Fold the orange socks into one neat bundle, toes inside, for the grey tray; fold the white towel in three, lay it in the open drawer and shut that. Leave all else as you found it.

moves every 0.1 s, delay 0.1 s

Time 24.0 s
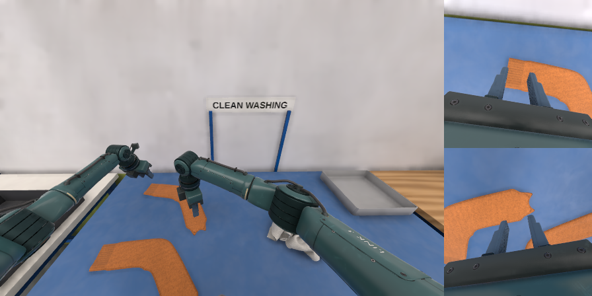C530 R477622341500600500543500410036e541569303 L412622389507589545599500485035e402573289 E500530

R501523500 L501522501
R501529500e499510495 L501529501501501500500
R501530500501500501500e499511496 L501530500
R501526500e499509497 L500526500
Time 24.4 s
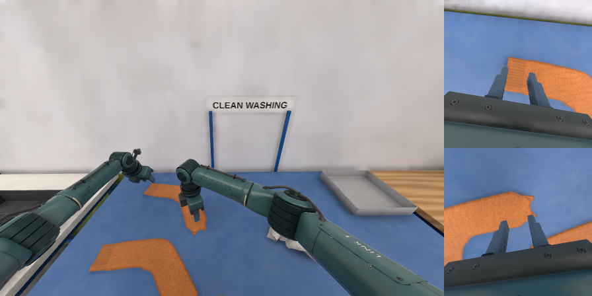C530 R477631341500600500543499410036e541573301 L412631389507589546599500485035e405577289 E500530

R501519500e498507497 L501518500
R500511500500500500500 L500511500
R499505500 L500505500
hold
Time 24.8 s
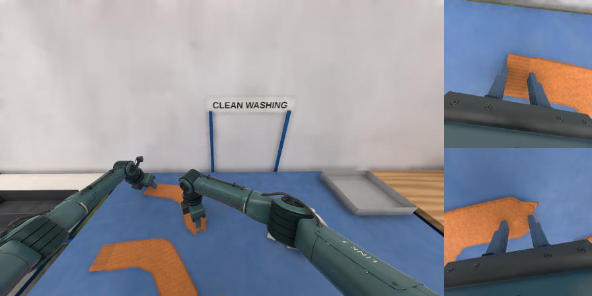C530 R478640341500600500543500410036e540576300 L412640389507589546599500485035e407580289 E500530

hold
hold
R501501500 L500501500
R501502500
R500503500 L500502501
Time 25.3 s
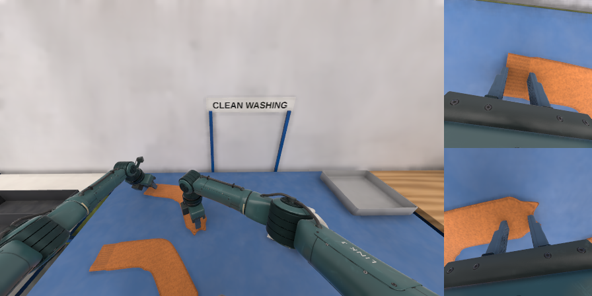C530 R478640341500600500543500410036e540576300 L412640389507588546599500485035e408580289 E500530

R500504500
R500504500 L500501501501500500500
R500503500 L500501501
R499503500
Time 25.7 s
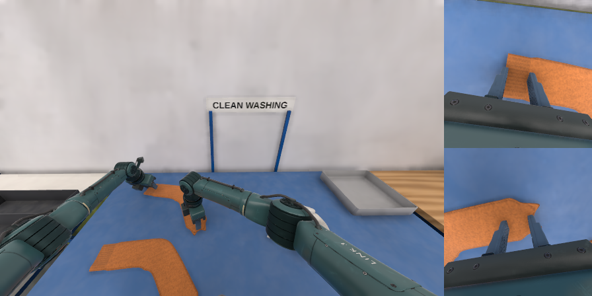C530 R478642341500600500543500410036e539577299 L412641389507588547599500485035e408580289 E500530

R500504500 L500501501
R500504500500500500493 L501502501500500500495
R499505502 L502502501
R499504503500500500490 L503501500500500500491
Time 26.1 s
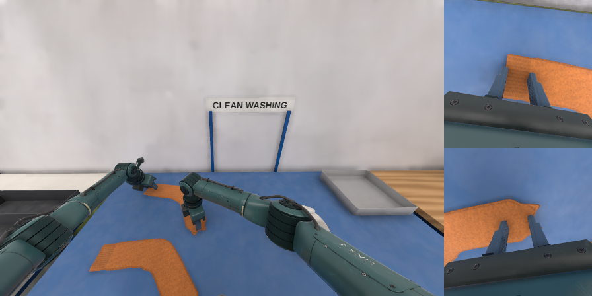C530 R477643341500600501543501410033e539577299 L413641390507588547599500485034e409580290 E500530

R499504503 L503501500
R499504503499500500494 L503502500499500500494
R499504503 L503502501
R500503502500500500494 L503501501500500500492
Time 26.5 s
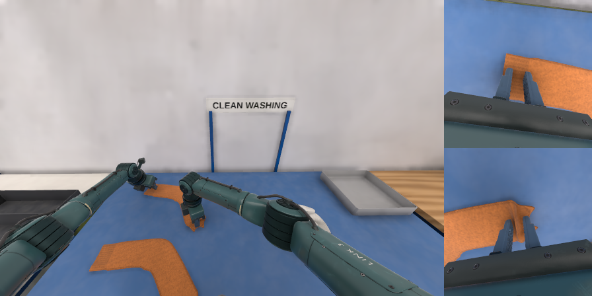C530 R477643343499600500543500410018e536576299 L414642390507588546599500485019e409580290 E500530

R499503503 L503501500
R499504503500500499496 L503502500500500500497
R499504503 L503502501
R500503503500500500497 L504502501500500500497
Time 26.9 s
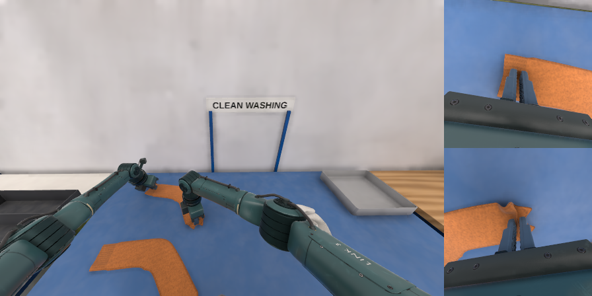C530 R476643344500600501543501410007e534575298 L415642390507588547599500485006e410581290 E500530

R499503503 L504502500
R499504503499501500504 L503502500500500500506
hold
R501504500500500500497
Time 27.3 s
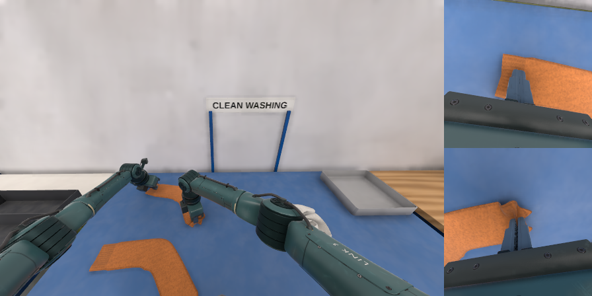C530 R475643345500600500543500410004e532574298 L417642390507588547599500485002e410581290 E500530

R501504500
hold
hold
hold
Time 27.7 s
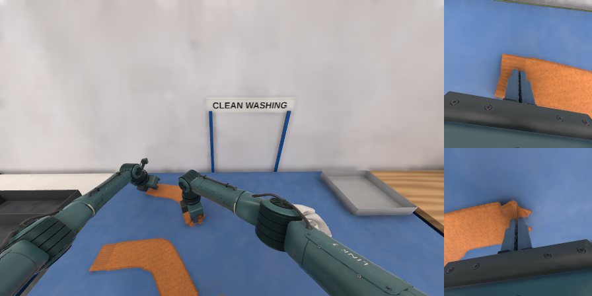C530 R475643345500600500543501410003e533575298 L417642390507588547599500485002e410581290 E500530

L500499501
L500497501
L499495501
L498494500500500500534
L496496499
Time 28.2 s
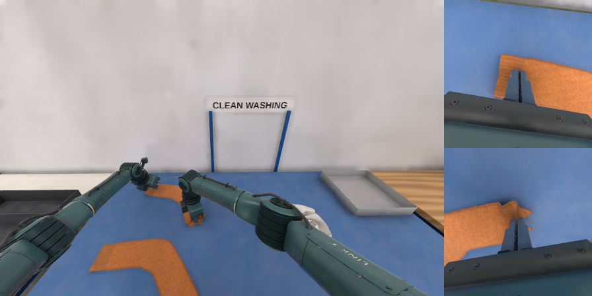C530 R475643345500600500543500410003e533575298 L417641390507588547599500485002e409581290 E500530

L495500498
L496503498
L497504499
L498505500
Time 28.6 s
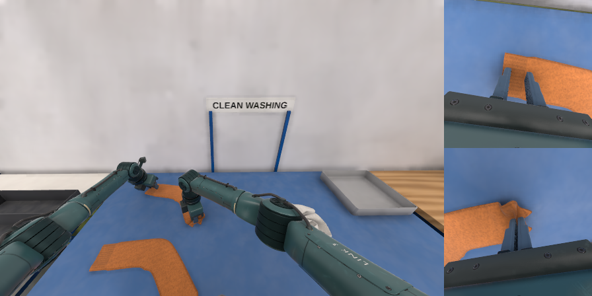C530 R476643345500600500543501410003e533575298 L415640389507588547599500485031e408581289 E500530

L499506500
hold
L500502501
hold
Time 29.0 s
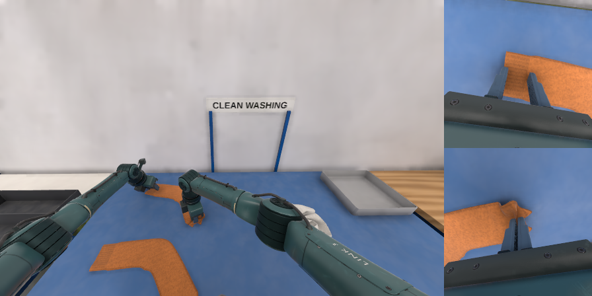C530 R475643345500600500543501410003e533575298 L415642389507588547599500485036e408581289 E500530

hold
hold
L500502501
L500503501
L500503501
